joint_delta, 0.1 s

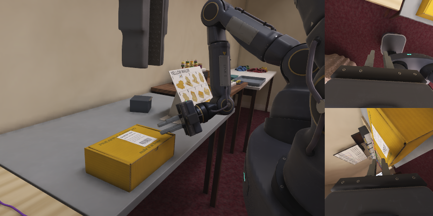R joints 17 56 -14 131 121 73 -90, 436 -142 130, 73 61 -31, -41 3 -91, 14. L joints -67 56 -132 112 -147 -89 112, 291 310 387, 0 0 -100, 0 -100 0, 25. Torso joints 579. Base. Camera 201 497 396, 34 -90 -28, -93 -36 5

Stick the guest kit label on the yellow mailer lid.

R461421452473363419543500 L500500501500500500500500 B500500500
